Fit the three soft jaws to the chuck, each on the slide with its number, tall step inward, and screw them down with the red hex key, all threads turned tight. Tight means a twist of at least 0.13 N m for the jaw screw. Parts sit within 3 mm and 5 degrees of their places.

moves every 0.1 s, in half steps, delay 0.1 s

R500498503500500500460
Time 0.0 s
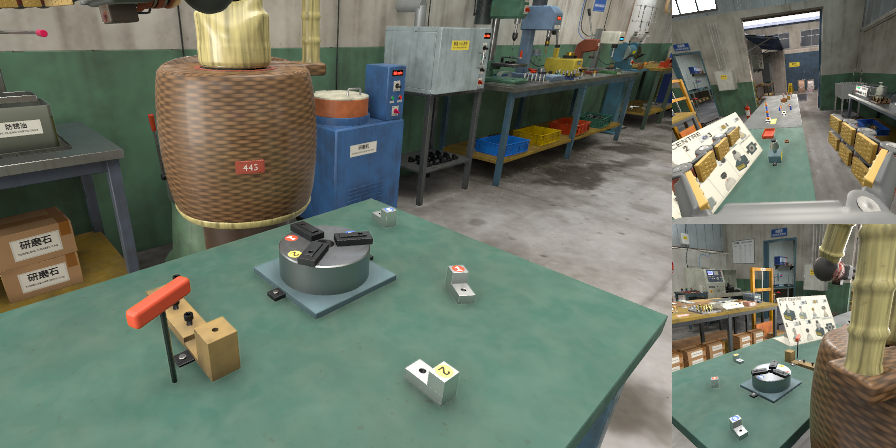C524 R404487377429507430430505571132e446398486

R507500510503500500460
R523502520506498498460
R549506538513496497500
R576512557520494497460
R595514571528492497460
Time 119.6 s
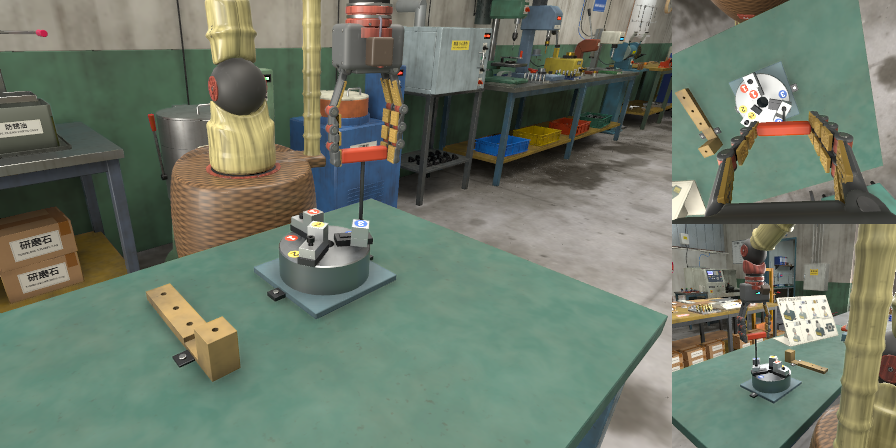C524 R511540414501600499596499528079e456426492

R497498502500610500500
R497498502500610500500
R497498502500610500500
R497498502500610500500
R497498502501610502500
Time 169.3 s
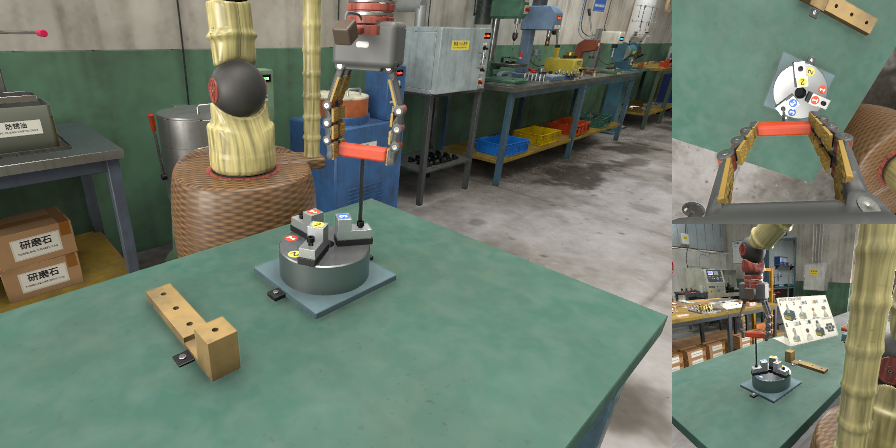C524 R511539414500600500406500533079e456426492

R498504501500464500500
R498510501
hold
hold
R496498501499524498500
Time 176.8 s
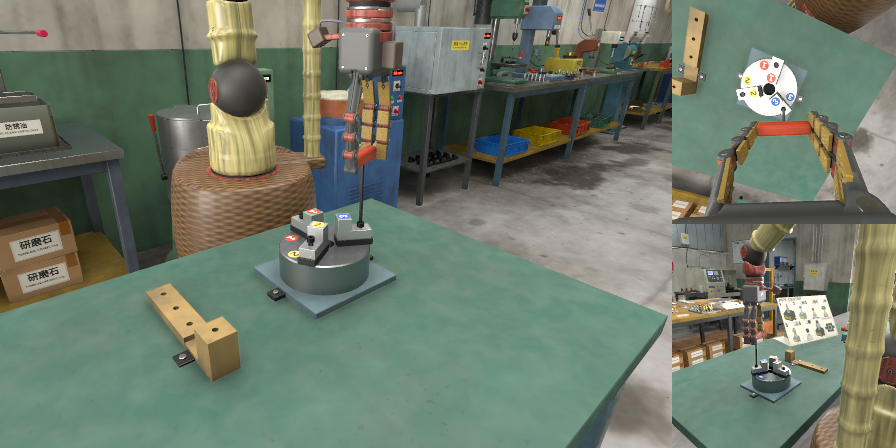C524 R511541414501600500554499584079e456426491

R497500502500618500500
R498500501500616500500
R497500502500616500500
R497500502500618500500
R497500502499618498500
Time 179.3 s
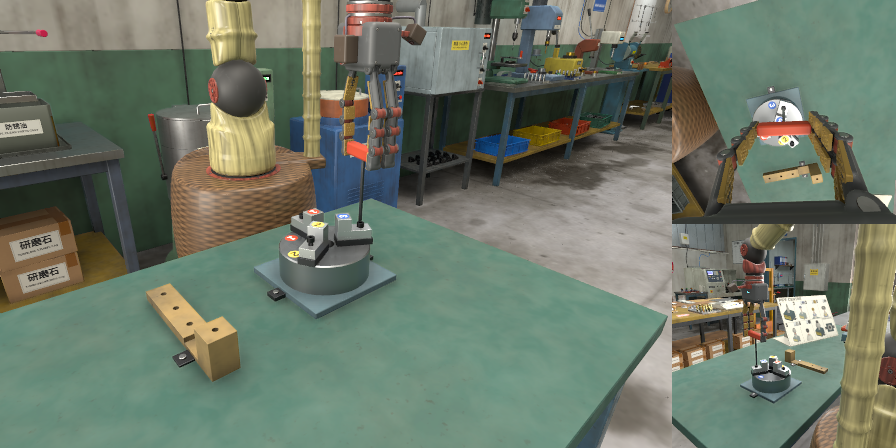C524 R511539414501600498559498419079e456426492

R497496502500382500500
R497496502500384500500
R498496501500384500500
R497496500500382500500
R497496500500382500500
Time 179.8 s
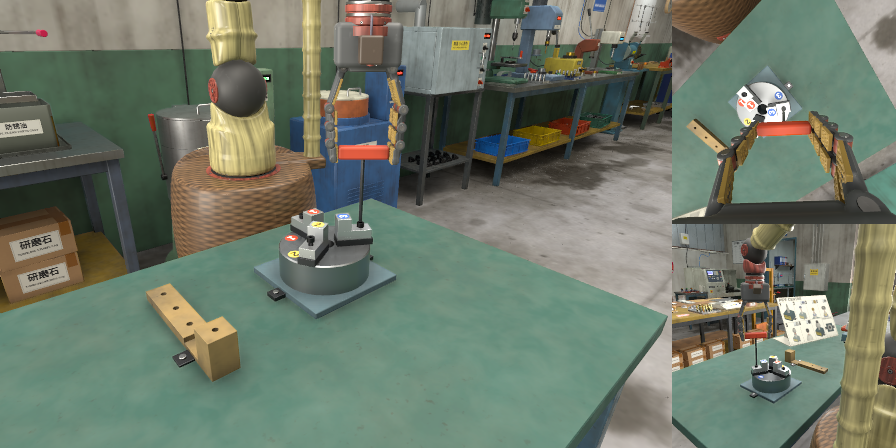C524 R511539414501600499599499517079e456426492

R497498502500384500500
R497498502500384500500
R497496502500382500500
R497496500500382500500
R498496501500384500500
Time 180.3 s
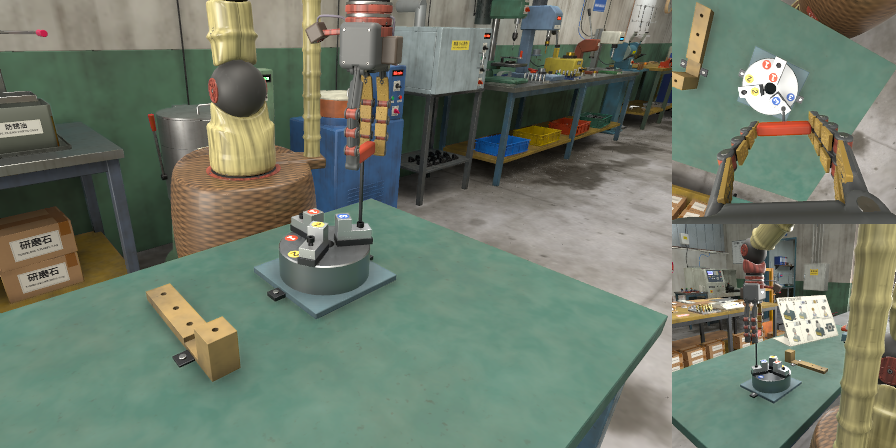C524 R511539414501600500528500596079e456426492

R498498501500384500500
R497496502499382498500
R497496502499382498500
R497496502500384500500
R498496501498388501500
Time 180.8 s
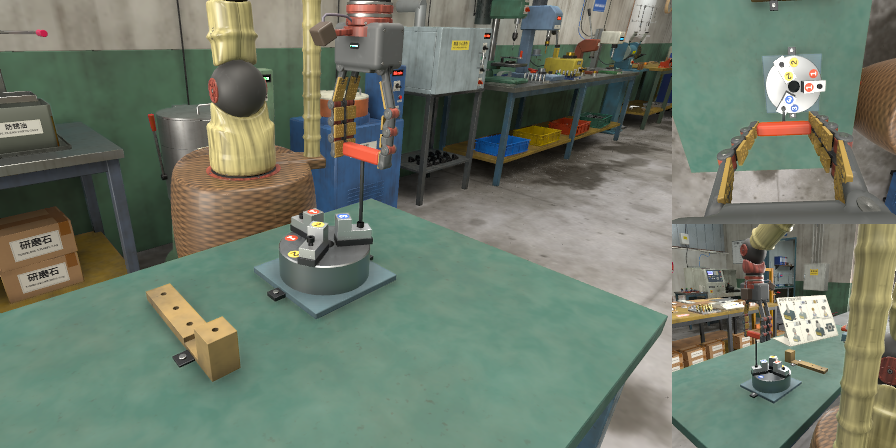C524 R511540414500600500427500568079e456426492

R497496500500406500500
R497498502500432500500
R497504502500464500500
R498508501
R497506500
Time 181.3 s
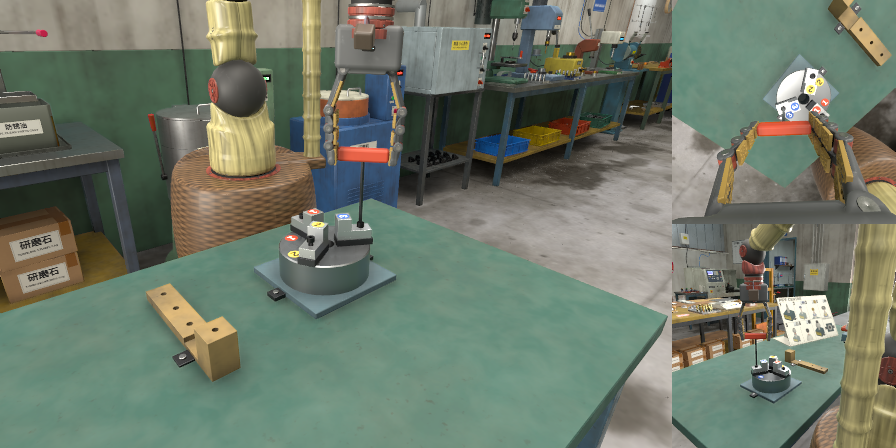C524 R511540414500600499401500511079e456426491

hold
hold
hold
R497498502500522500500
R497498502500550500500
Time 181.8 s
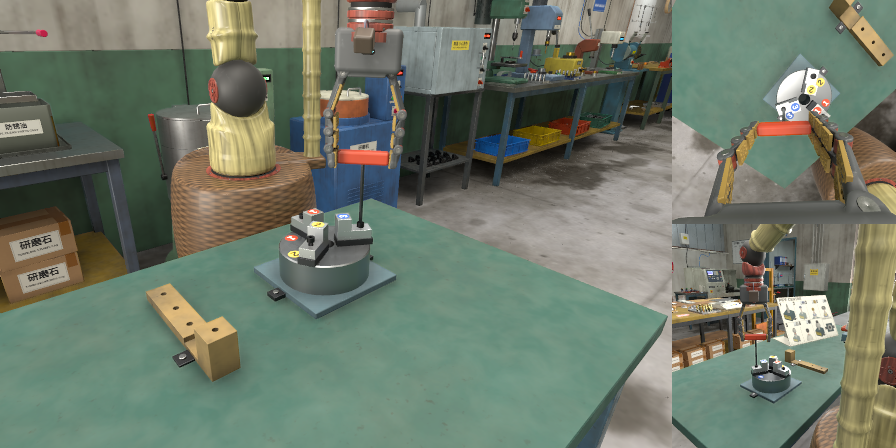C524 R511541414500600500401500513079e457426491

R497498502500578500500
R497498502500598500500
R498498501500606500500
R498498501500608500500
R497500500500608500500
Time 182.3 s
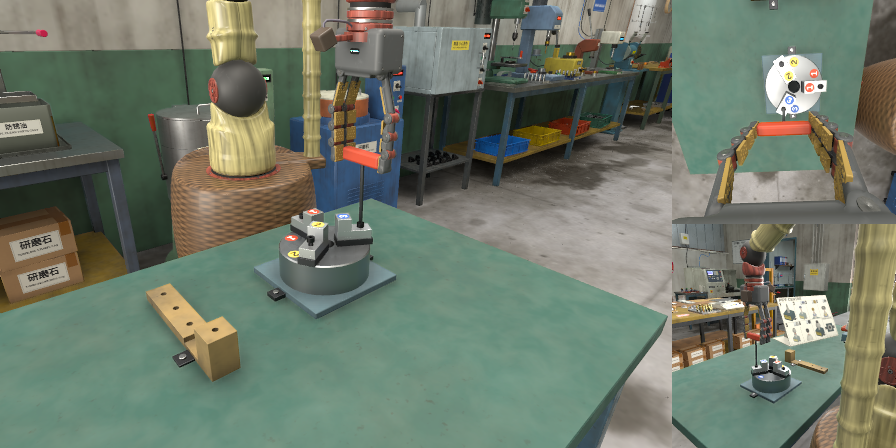C524 R511541414500600500443500582079e457426491

R496500501500610500500
R496500501499610498500
R497500502500608500500
R497498502500608500500
R497498502500610500500
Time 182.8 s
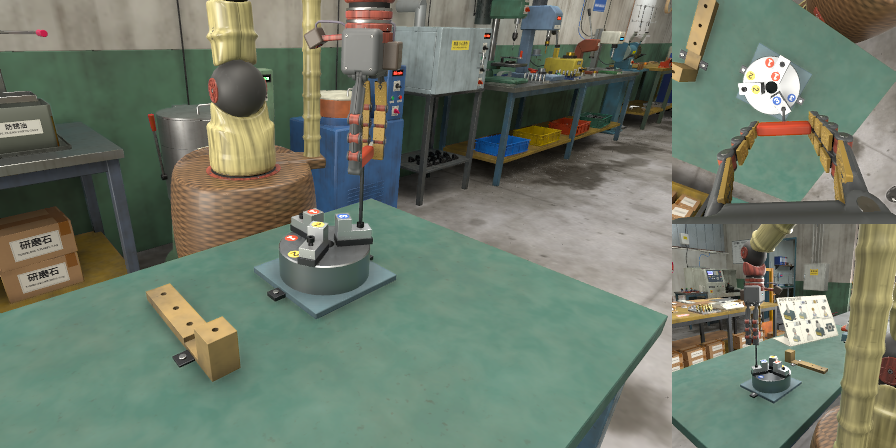C524 R511541414501600500541499591079e456426491

R497498502500610500500
R497498502500608500500
R497498502500608500500
R496500501500610500500
R496500501500610500500
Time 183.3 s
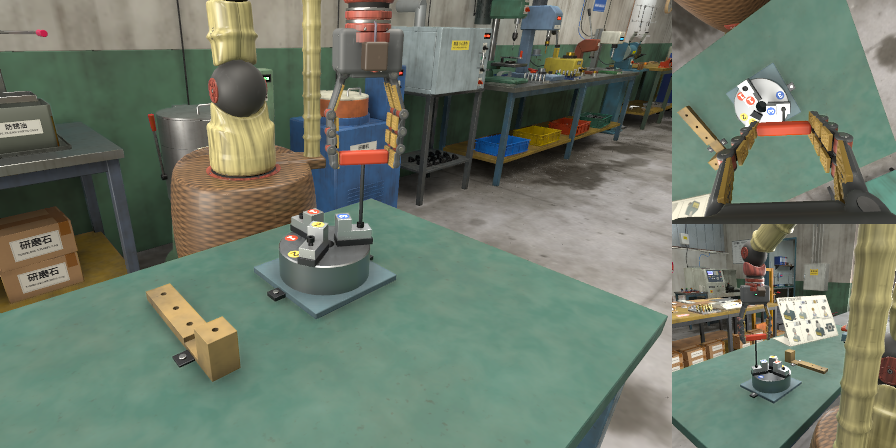C524 R511541414502600499599498511079e456426491

R497500502500608500500
R498498501500608500500
R498498501500610500500
R498498501500610500500
R497498502500604500500
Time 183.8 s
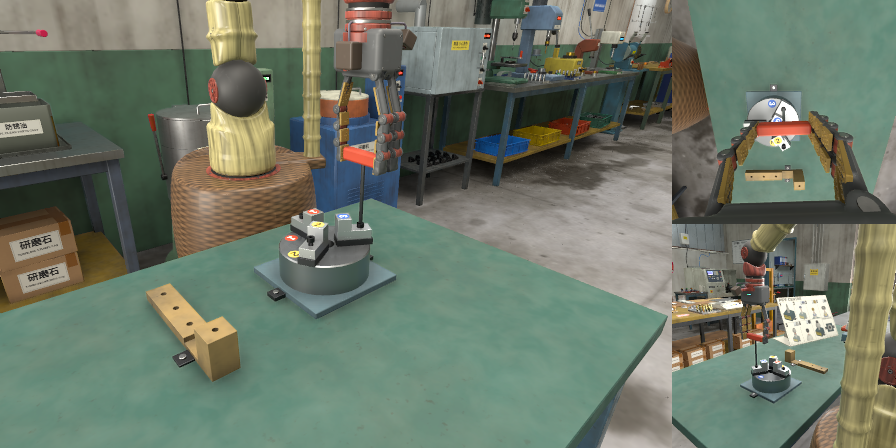C524 R511541414501600499560498420079e456426492

R497498502500586500500
R497498502500562500500
R498498501500532500500
R498498501500510500500
hold
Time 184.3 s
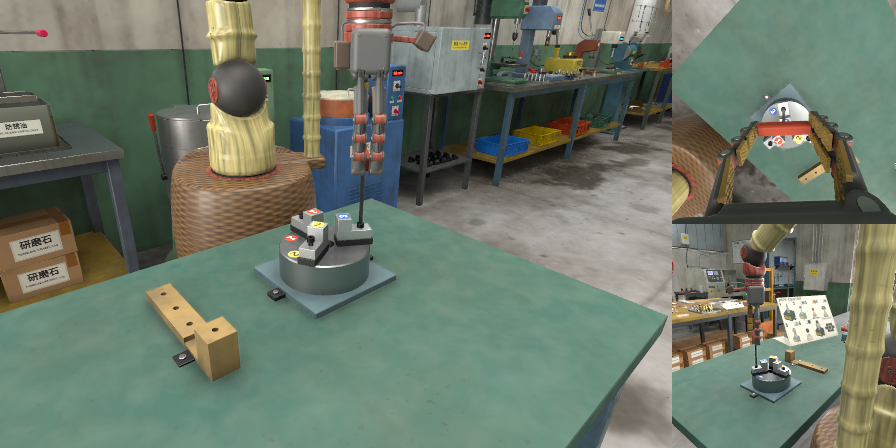C524 R511541414501600498505498400079e456426492

hold
R496498501500522500500
R496498501500548500500
R496498501500572500500
R498498501500588500500
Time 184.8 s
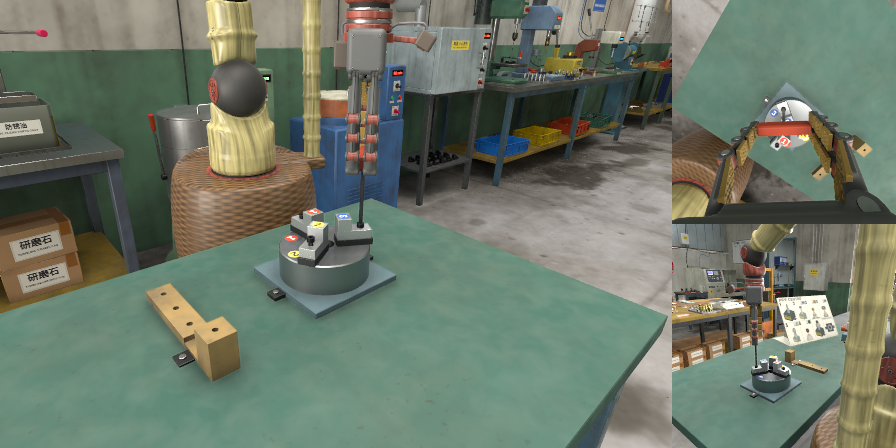C524 R511541414501600498481499402079e456426492

R498498501500578500500
R498498501500558500500
R497498502500532500500
hold
hold
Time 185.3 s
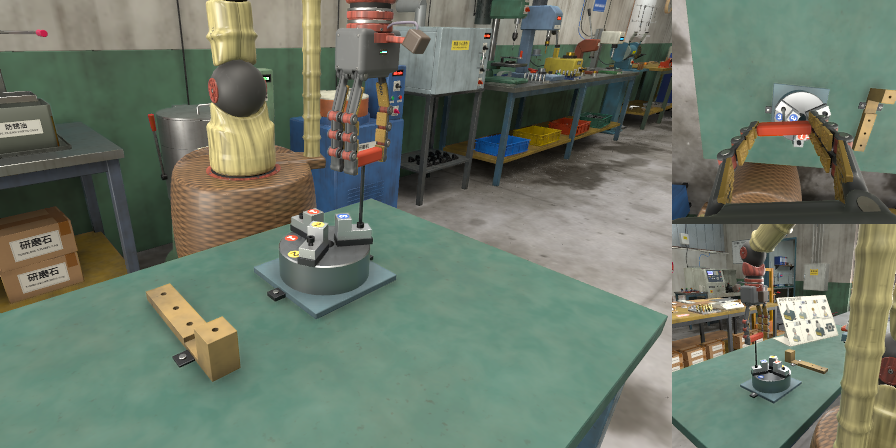C524 R511541414500600498434499425079e456426491

R498490501500492500500
R497484500500482500500
R497484500500466500500
R497492502500448500500
R497496502500422500500
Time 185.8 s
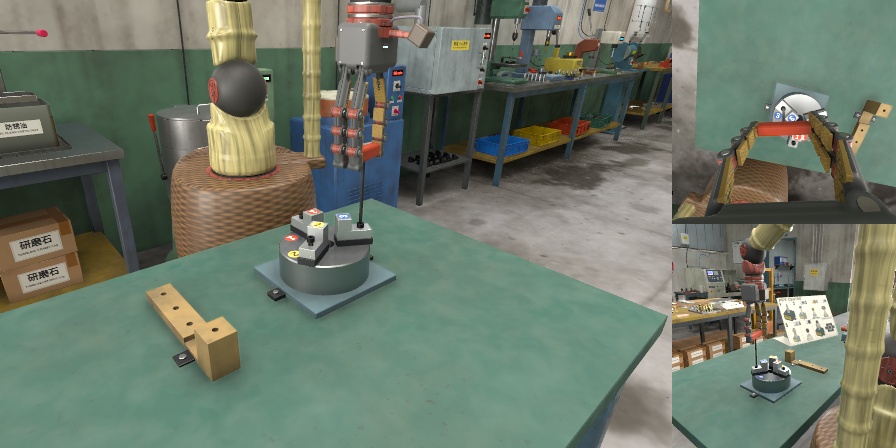C524 R511540414500600498450499414079e456426492

R498496501500400500500
R498496501500390500500
R498496501500390500500
R497496502500390500500
R497496502500388500500
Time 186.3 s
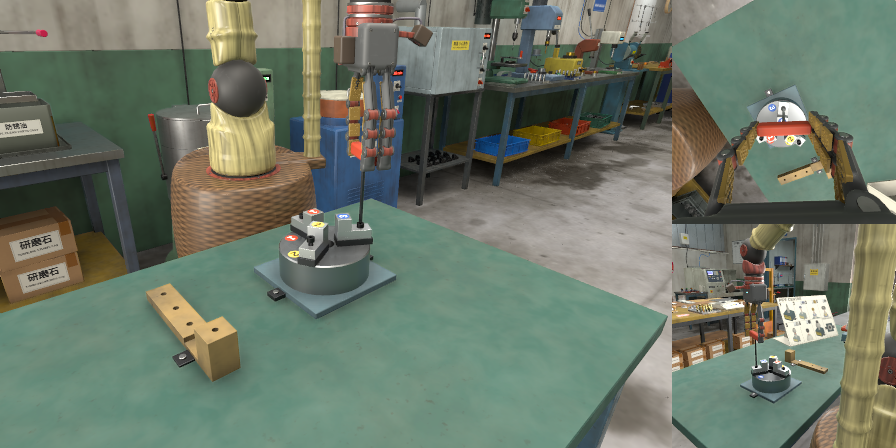C524 R511540414501600498542498409079e456425492

R497496502500388500500
R496496501500394500500
R497496500500412500500
R498498501500436500500
R498504501500466500500
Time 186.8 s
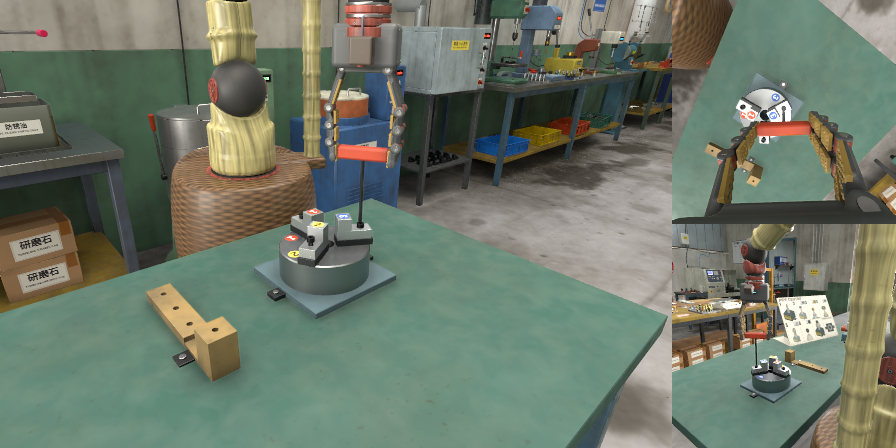C524 R511540414501600499598498480079e456425492

R497510502
R497508502
R497500502500500500500
hold
hold
R497500502500522500500
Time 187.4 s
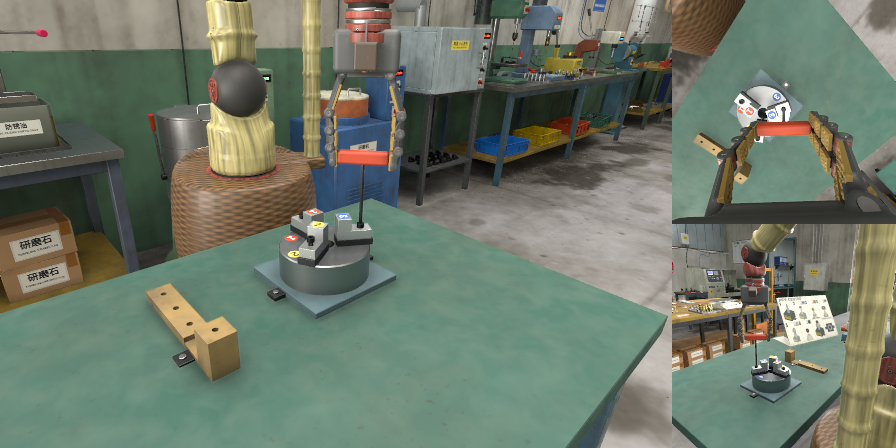C524 R511541414502600499599498489079e456426492

R497500502500548500500
R496500501500574500500
R497500500500596500500
R498500501500608500500
R497500502500606500500
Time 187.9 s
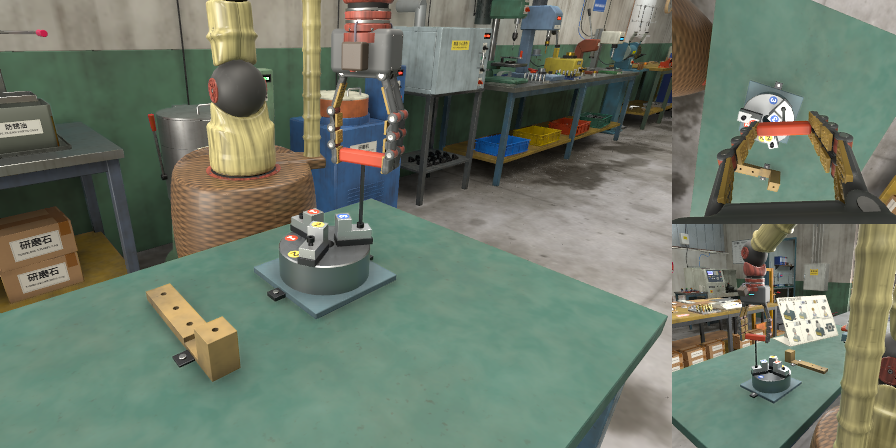C524 R511541414502600499582498443079e456426491

R497500502500588500500
R497500502500566500500
R497500502498542501500
hold
hold
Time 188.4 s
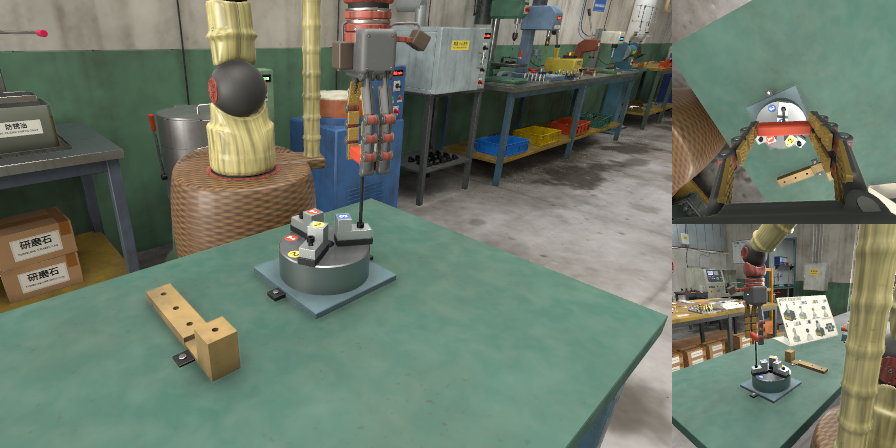C524 R511541414501600498531498405079e456426492

hold
R498498501500496500500
R498494501500486500500
R497486502500488500500
R497476502500488500500
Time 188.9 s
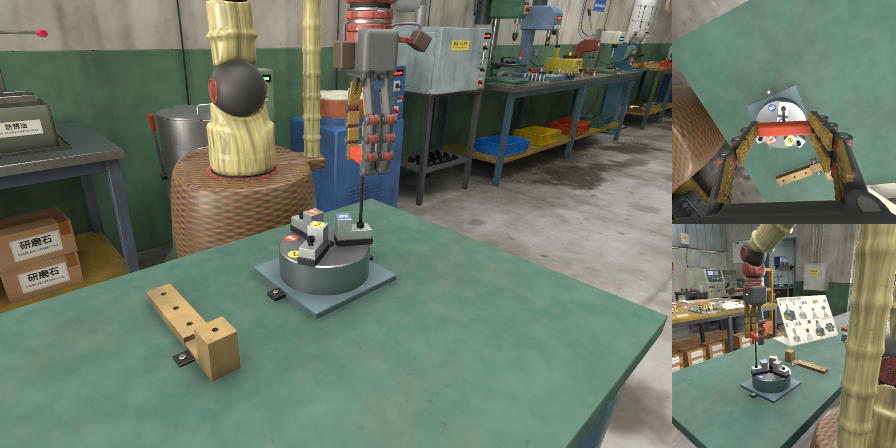C524 R511541414500600498535498406079e456426492

R493468498500460500500
R490468493500426500500
R484476489500408500500
R482484489501402502500
R480486487501400502500
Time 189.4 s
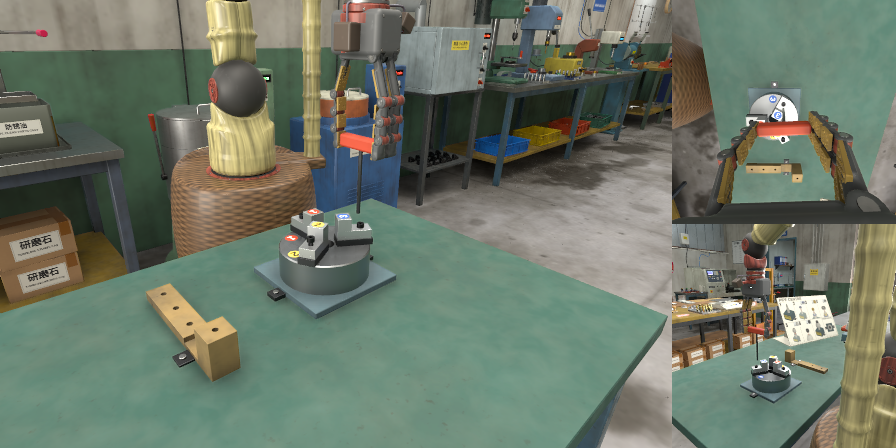C524 R509535413501600498575498434079e455425493

R482490486500400503500
R483492488498402501500
R482492489500402500500
R482492489501400502500
R482494489500400503500
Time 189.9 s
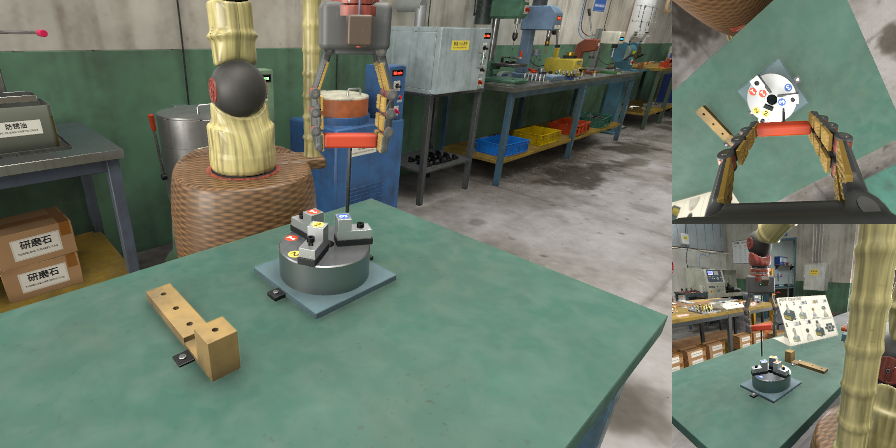C524 R505533409501600499597500522079e454425492

R483496488498400501500
R483496491500400500500
R483496491501400502500
R483496488501400502500
R483496488500400500500
